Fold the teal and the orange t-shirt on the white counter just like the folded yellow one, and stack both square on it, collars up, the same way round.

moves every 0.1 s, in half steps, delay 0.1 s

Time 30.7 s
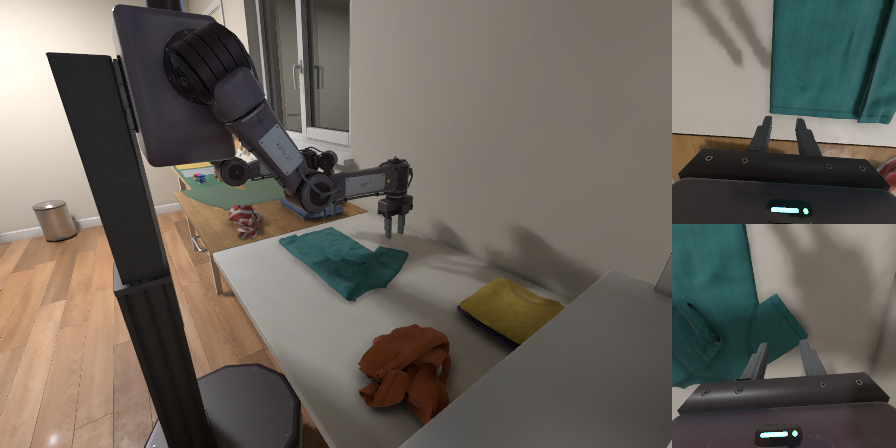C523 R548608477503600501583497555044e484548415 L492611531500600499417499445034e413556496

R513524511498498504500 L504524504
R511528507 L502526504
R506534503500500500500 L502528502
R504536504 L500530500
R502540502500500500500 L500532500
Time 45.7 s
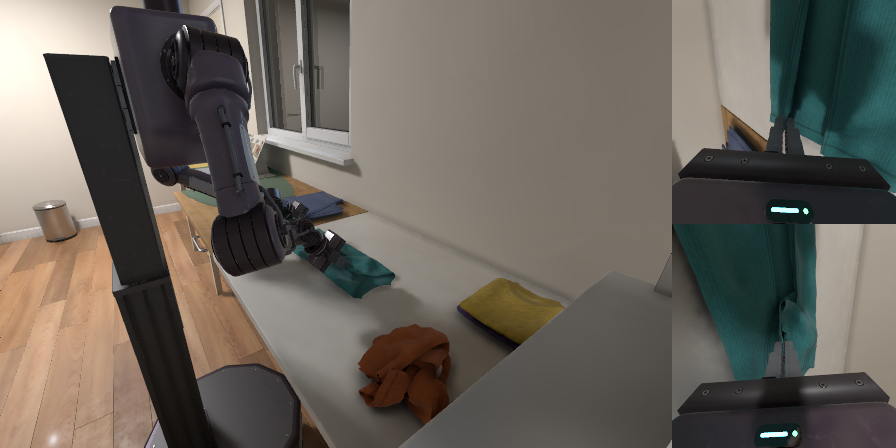C523 R507621450559570539559429539002e465549349 L475621520559571539441571460004e358556503

R496498498496500504523e446512503 L496500498498500504522
R489498493489500515500e474504500 L491500495491500515500
R485498489484500526500e496498496 L487498489484500526500
R479498486482500528500e498500496 L481498486480500528500
R472500480482500528500 L476500484480500528500
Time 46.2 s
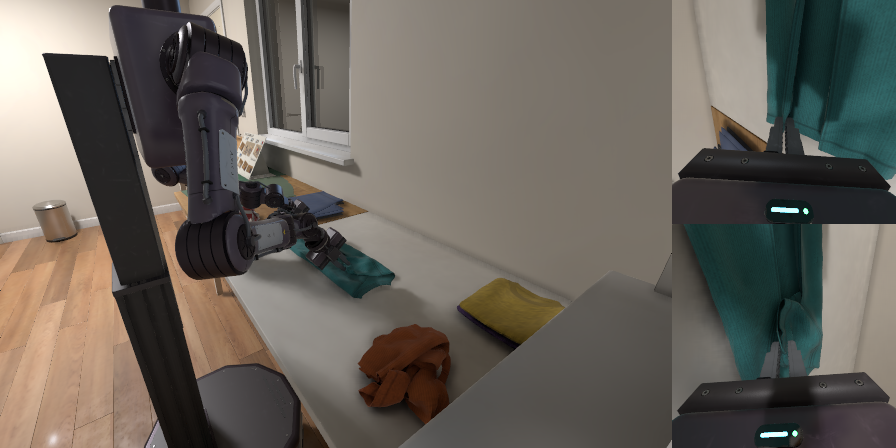C523 R505620449551579534566439543018e454551349 L474622519551579534434561456004e359556503

R466502477480500528500 L472500482482500528500
R464500475480498528500 L470496481482500528500
R464496477482498528500 L468492479480500528500
R466490479482500526500 L470486481480500528500
R470482481482500524500 L474478482484500526500
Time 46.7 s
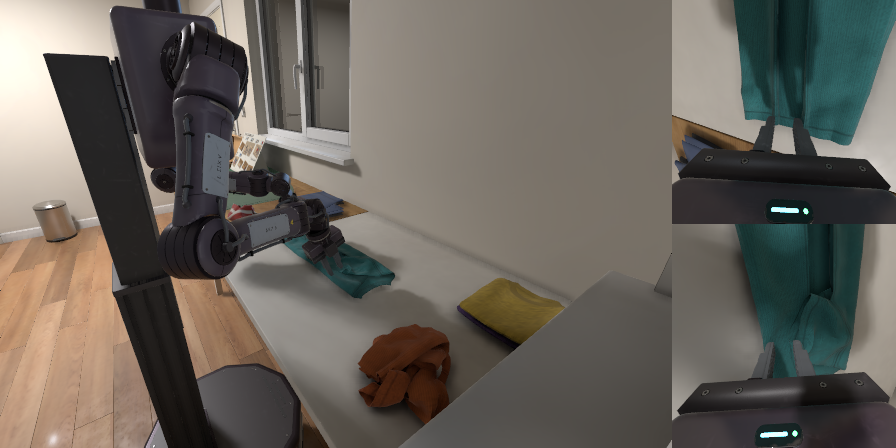C523 R497620444528594519578466552025e445553352 L467621514528594518422533448026e362559492

R474474482486500521500 L479472486486500521500
R481472486489500517500 L483470489489500515500
R483470489493500511500 L485470489493500511500
R485468491493500509500 L487468491495500509500
R487468491493500509500 L489466491495500509500
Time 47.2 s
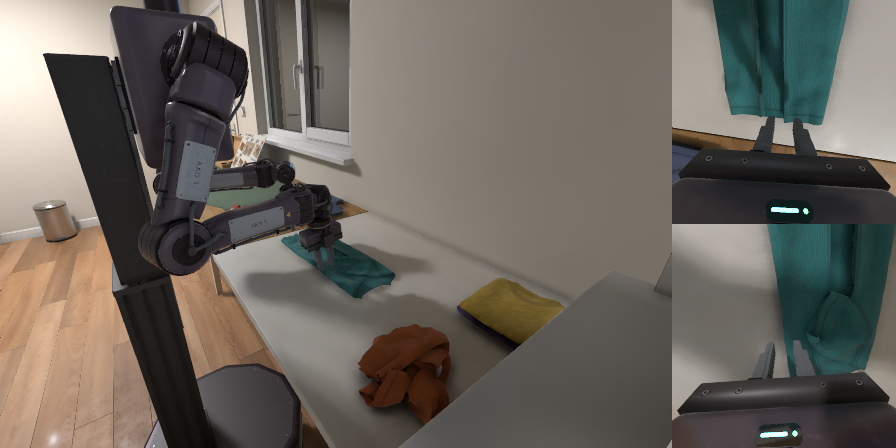C523 R491614439511599508582487555025e430557363 L461614511510599507417512445026e370562480

R489466493495500509500 L491464493495500509500
R491462495495500509500 L491462495495500509500
R492460497493500509500 L494460497495500509500
R494464497495500507500 L496466496495500509500
R498480498 L496482498
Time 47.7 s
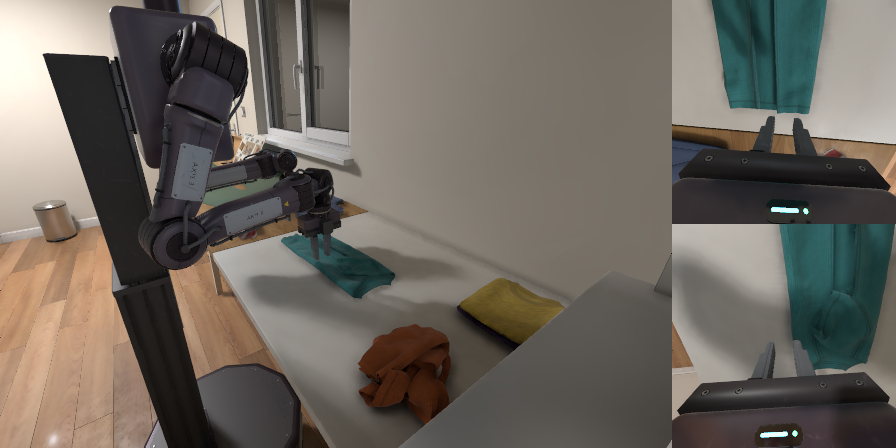C523 R488604438502600502583497556025e426558371 L459604509502600502417503445026e375563475

hold
R498500498
hold
hold
hold
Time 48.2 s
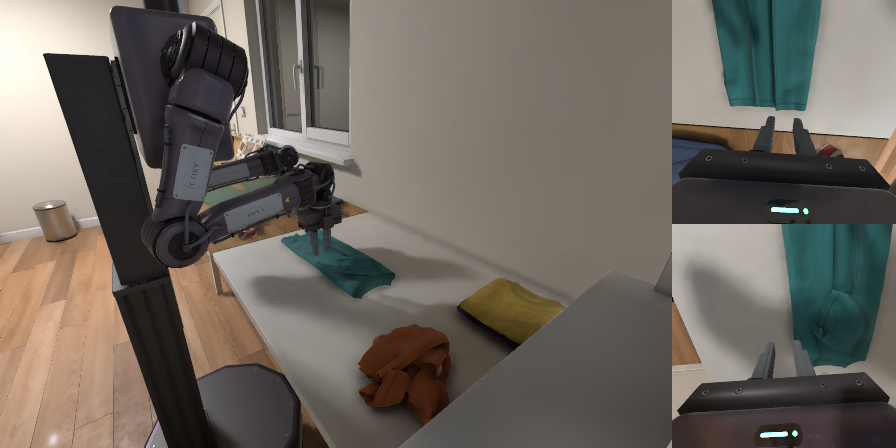C523 R488602437501600501583499556025e425558373 L459602509500600500417500445026e377563475

L500498498 B493500500
B479500500
R494498497500500500500 B463500500
B453500501
B449500501
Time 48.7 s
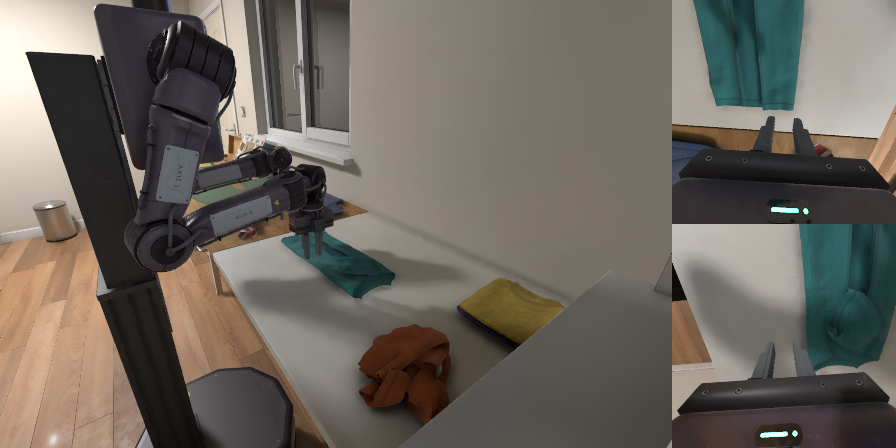C523 R480602432500600500583500556025e418558368 L450602503500600500417500445026e369563470

B454500500
B467500500
B485500500
hold
hold
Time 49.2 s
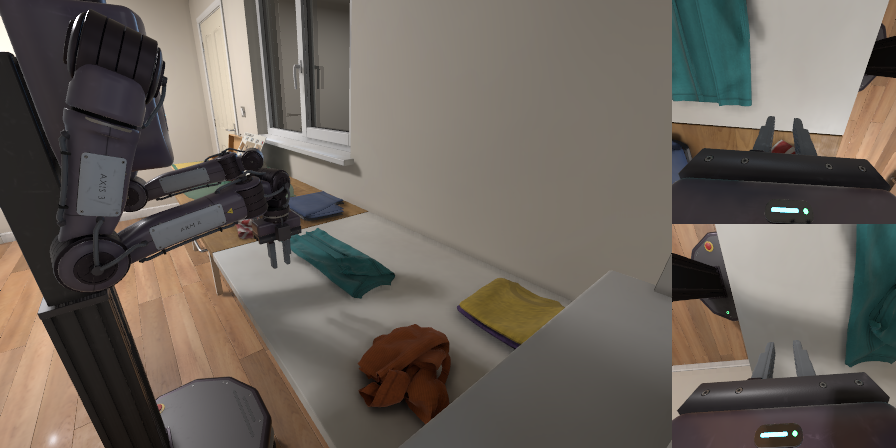C523 R463601420501600501583499556025e402559357 L433601492501600501417501445026e353563458

hold
hold
hold
hold
hold
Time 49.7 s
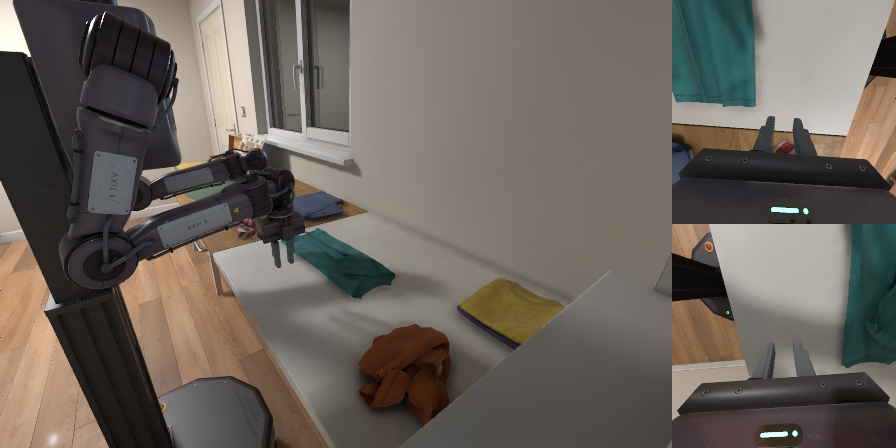C523 R464602421501600501583499556025e402558357 L435601493500600500417500445026e353563459

R502500502
hold
R500500500500500500540 L500498500500500500540
R519500508500500500540 L514498503500500500540
R550500520500500500540 L539500511500500500540
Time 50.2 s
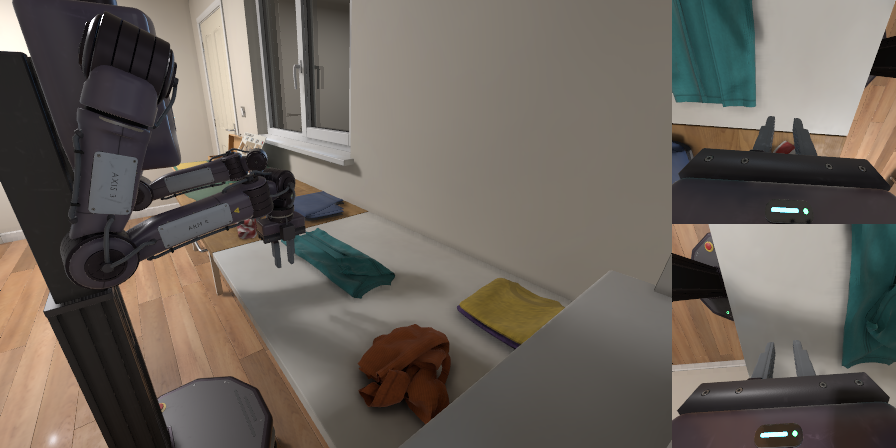C523 R465602422500600500583500556025e402559357 L436602493500600500417500445026e353563459

R571502528500498500540 L554504517500498500540
R573504532500498500540 L556508517500498500540
R569506528500500500540 L552510515500498500540
R562506525500500498540 L545510514500498498538
R558508523500498498500 L541510512
